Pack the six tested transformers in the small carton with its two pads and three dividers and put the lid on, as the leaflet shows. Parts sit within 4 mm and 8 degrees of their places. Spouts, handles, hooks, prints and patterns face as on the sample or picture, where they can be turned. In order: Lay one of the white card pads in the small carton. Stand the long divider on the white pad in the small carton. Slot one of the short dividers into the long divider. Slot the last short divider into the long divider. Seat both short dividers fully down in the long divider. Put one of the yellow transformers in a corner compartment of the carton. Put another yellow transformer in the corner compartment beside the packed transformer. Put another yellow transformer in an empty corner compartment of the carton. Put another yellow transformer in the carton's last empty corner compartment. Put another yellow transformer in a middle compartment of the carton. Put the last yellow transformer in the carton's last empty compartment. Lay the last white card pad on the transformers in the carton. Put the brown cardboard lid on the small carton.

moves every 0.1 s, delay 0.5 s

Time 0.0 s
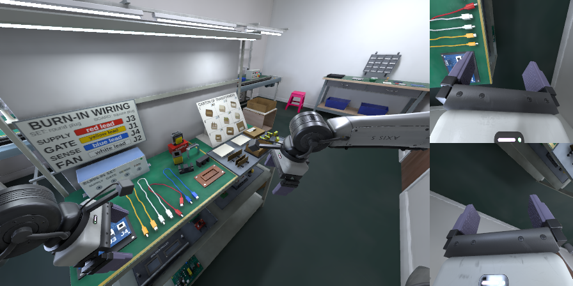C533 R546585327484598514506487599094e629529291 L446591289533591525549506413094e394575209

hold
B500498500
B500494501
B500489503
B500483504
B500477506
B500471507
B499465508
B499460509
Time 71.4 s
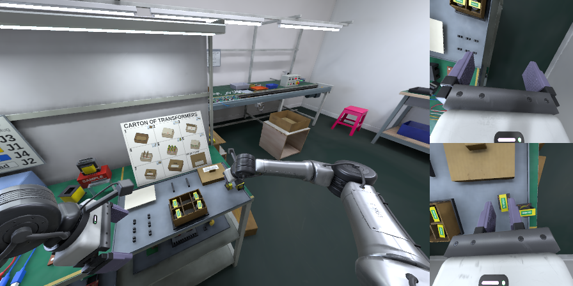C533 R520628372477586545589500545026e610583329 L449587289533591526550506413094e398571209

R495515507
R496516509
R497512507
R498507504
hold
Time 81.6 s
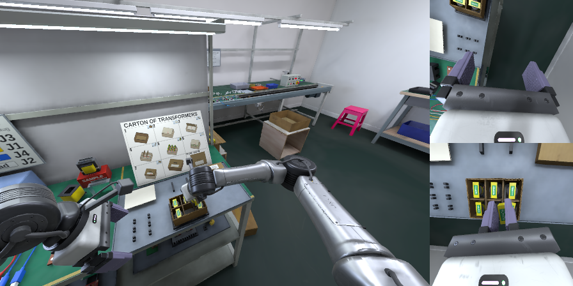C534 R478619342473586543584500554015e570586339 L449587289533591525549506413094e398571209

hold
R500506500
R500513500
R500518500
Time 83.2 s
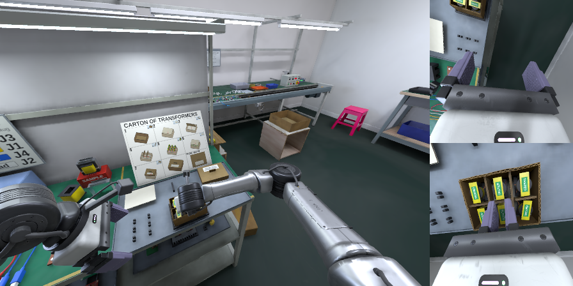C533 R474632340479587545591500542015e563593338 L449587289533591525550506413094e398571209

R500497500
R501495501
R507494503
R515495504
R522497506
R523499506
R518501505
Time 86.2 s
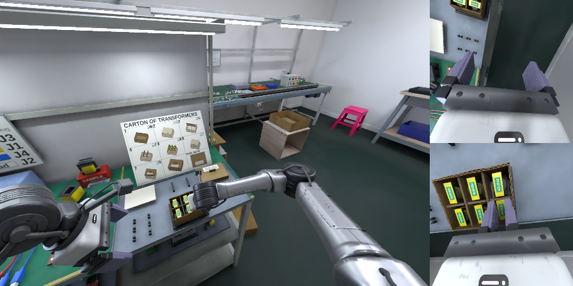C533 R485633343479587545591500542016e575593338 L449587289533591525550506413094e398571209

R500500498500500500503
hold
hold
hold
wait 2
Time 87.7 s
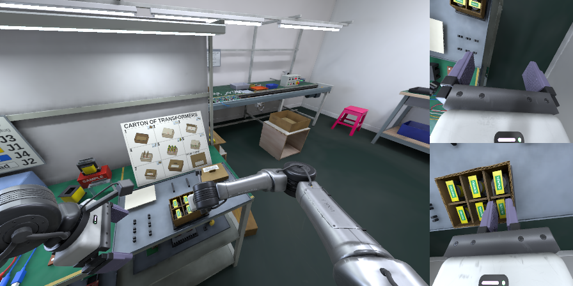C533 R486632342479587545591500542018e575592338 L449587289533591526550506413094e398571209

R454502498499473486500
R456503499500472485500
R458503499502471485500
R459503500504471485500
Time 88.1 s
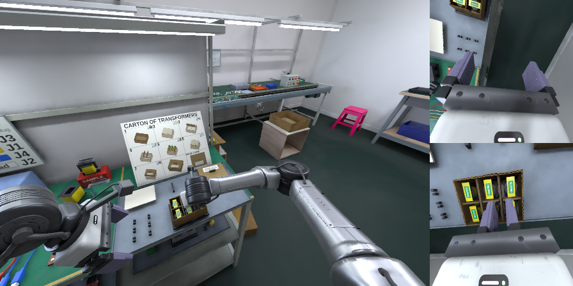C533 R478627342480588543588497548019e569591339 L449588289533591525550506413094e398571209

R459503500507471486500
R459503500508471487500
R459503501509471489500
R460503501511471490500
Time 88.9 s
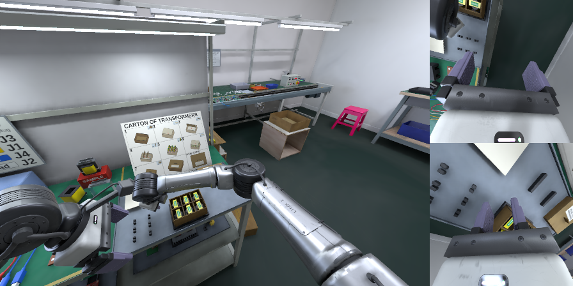C533 R441630341488592537517465592035e530585333 L449588289533591525550506413094e398571209

R488501501505490499500
R494500501502495500500
R498500500
hold
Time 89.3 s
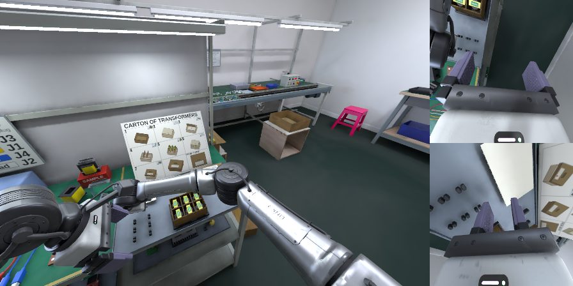C533 R425631342482587545476451584035e516582325 L449588289533591525550506413094e398571209

hold
hold
hold
R499505503
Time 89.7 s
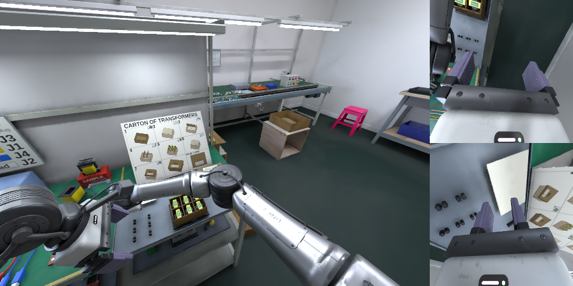C533 R420631342478585548464447577035e511582322 L449587289533591525550506413094e398571209

R497510507
R496516510
R495519512501500500500
R495520512
R495518510
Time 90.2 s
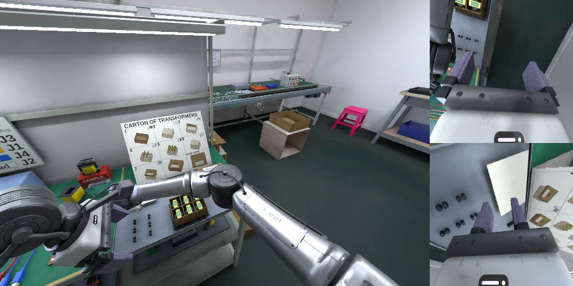C533 R420631342478585548465447577035e511582322 L449587289533591525550506413094e398571209

R497511507500500500500
R499506504
hold
hold
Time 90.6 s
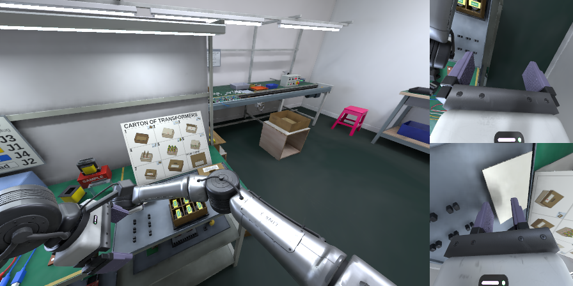C533 R418638347478585548465447577035e509585320 L449588289533591525550506413094e398571209

R500500500500500500482
hold
hold
hold
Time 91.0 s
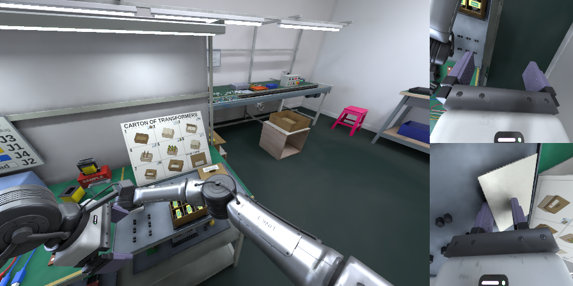C533 R417643349478585548465447577035e507589318 L449587289533591525550507413094e398571209

hold
hold
R500500500
hold
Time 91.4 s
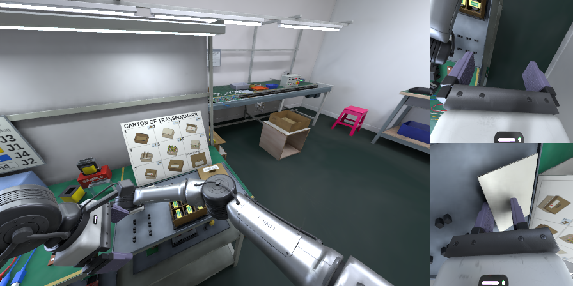C533 R417643349478585548465447577029e507589318 L449587289533591525550506413094e398571209

hold
R500500500500500500497
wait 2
R500501500500500500497
R500499500
R500496500501500500497
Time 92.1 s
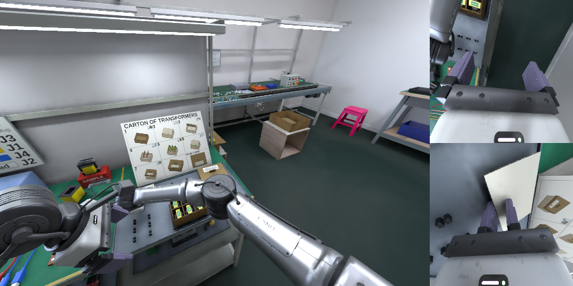C533 R417643349478585548465447577018e507589318 L449588289533591525550506413094e398571209

R499494501503500501500
R499493502506500502497
R499491502509500504500
R499489503512500506497
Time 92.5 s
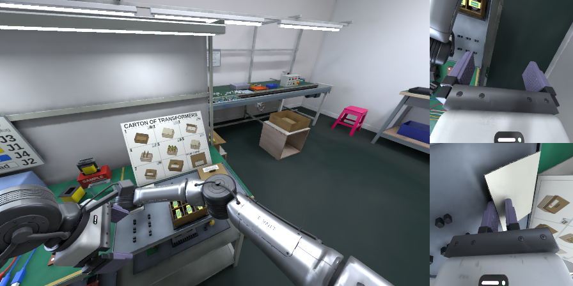C533 R417642349478584549465446577017e507589318 L449587289533591525550506413094e398571209

R499486503514500507500
R500483501515500507497
R500488499510500504500
R500495500
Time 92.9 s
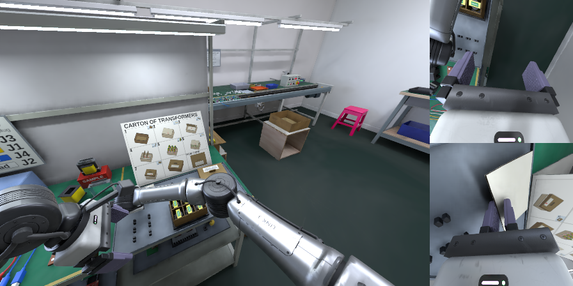C533 R417640350476582553466442574012e508587319 L449587289533591525550506413094e398571209

R500499500500500500497
R500500500
R500500500
R500497499500500500507
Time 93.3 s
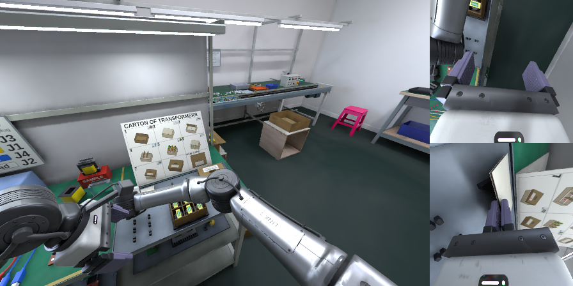C533 R416634350469567568472426561004e510585321 L449587289533591525550506413094e398571209

R501493498
R501488498
R502483497
R510481497
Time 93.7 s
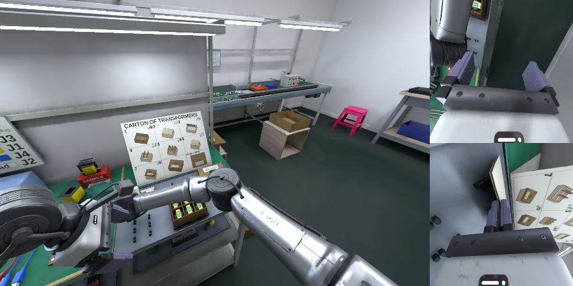C533 R416633350468564570473424559003e510585321 L449587289533591525550507413094e398571209

R522481500
R536482502501500500500
R548483501
R554486497501500500500
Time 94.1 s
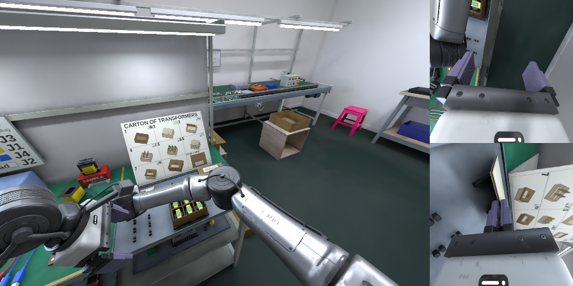C533 R417630350468564570473424559003e511583322 L449587289533591525550506413094e398571209

R557490493
R556494489
R556498486501501500500
R553501483
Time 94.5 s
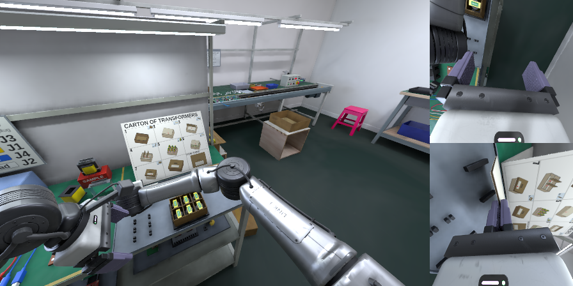C533 R425622349468564570473423558003e520578328 L449587289533591526550507413094e398571209

R550502480501500501500e539497507
R542503480e532499504
R532503483e522500502
R520502488e513501501
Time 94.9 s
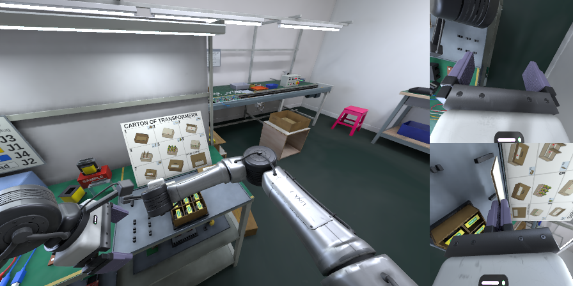C533 R449617346468563570473422557003e541574337 L449587289533591526550507413094e398571209

R510501493
R504502497
hold
hold
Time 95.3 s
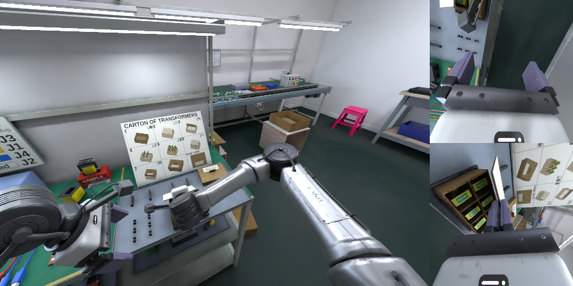C533 R470617339467561572475421556003e557574340 L449588289533591526550506413094e398571209

hold
R501502501500501499500
R501504501499501498500
R501506501
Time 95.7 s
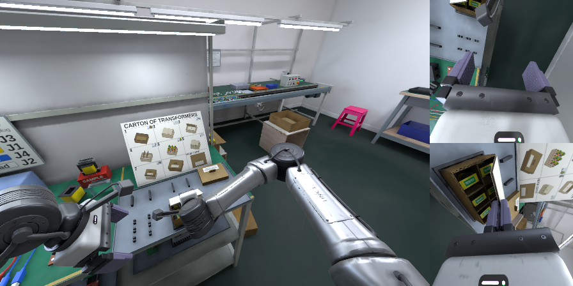C533 R475618335467562572475421556003e561574340 L449587289533591525550506413094e398571209

R500506500
R500505501
R499503501
hold
hold
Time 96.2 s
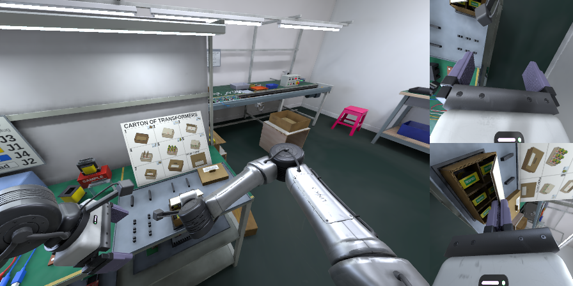C533 R476619335469562572474422557003e561574340 L449587289533591525550506413094e398571209

hold
R500500501500500500521
hold
hold
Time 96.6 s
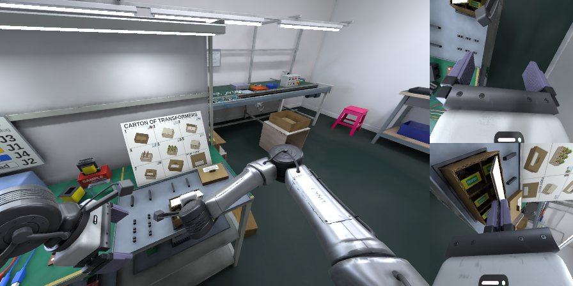C533 R476621336469563571474422557003e561575340 L449587289533591525550506413094e398571209

hold
hold
hold
hold
hold
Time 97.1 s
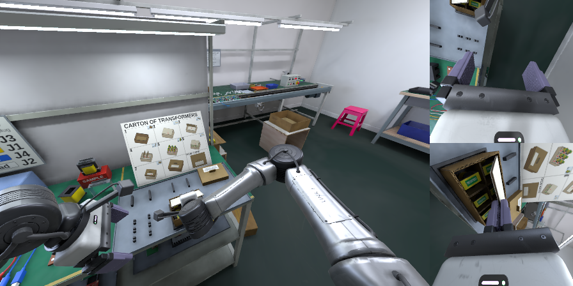C533 R475621336469563571474422557003e561575340 L449587289533591525550506413094e398571209

R499501501499500500500
R498502504497499500500
R499506504492499498500
R501511501486500494500
